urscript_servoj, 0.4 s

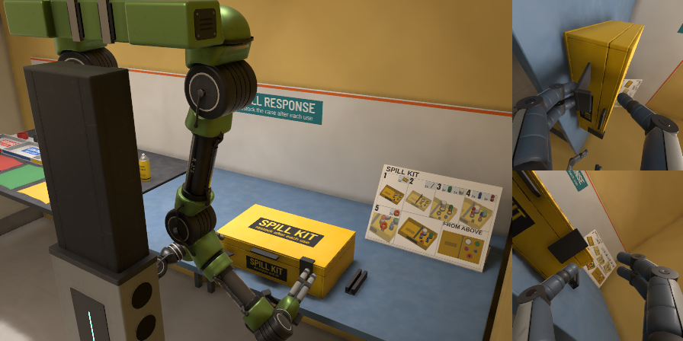R joints 90 -24 77 62 -91 -104, 312 -322 938, 97 1 25, -22 -44 87, 55, tips 0 -37 146, 12 36 147, -12 35 147. L joints -71 -24 76 -126 -76 -34, 343 22 920, 86 -34 -38, 40 0 92, 57, tips 0 37 145, 12 -36 147, -12 -37 147. Torso joints 796. Base. Camera -684 -814 1736, 77 51 -38, 55 -84 -1
servoj([1.5721, -0.4127, 1.3359, 1.0866, -1.5816, -1.8077]) # right
rq_move(143) # right
set_thumb([0.000, -0.037, 0.146]) # right
set_index([0.012, 0.036, 0.147]) # right
set_middle([-0.012, 0.035, 0.147]) # right
servoj([-1.2452, -0.4155, 1.3219, -2.1979, -1.3263, -0.5902]) # left
rq_move(141) # left
set_thumb([0.000, 0.037, 0.145]) # left
set_index([0.012, -0.036, 0.147]) # left
set_middle([-0.012, -0.037, 0.147]) # left
set_torso([0.796])
set_base([0.000, 0.000, 0.0000])

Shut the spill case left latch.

set_thumb([0.000, -0.037, 0.145]) # right
set_middle([-0.012, 0.036, 0.147]) # right
servoj([-1.1857, -0.4508, 1.4213, -2.2274, -1.2505, -0.6133]) # left
rq_move(142) # left
set_thumb([0.000, 0.038, 0.145]) # left
set_index([0.012, -0.036, 0.146]) # left
set_middle([-0.012, -0.036, 0.147]) # left
set_base([0.000, 0.000, 0.0001])
